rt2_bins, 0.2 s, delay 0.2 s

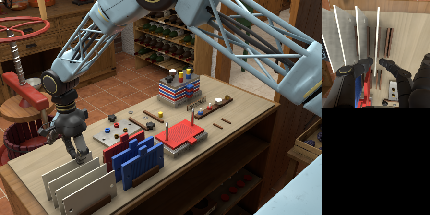R 813 233 131, -5 0 -100, 100 4 -5, 15, tips 0 -20 176, 30 125 157, 0 18 178, -30 123 158. Base. Camera -8 564 810, 65 -56 -51, -66 -75 -1

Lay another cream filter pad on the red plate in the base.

0 128 128 127 128 128 128 231 128 128 128 128 128 128 128 128 128 128 128 128 128 128 128
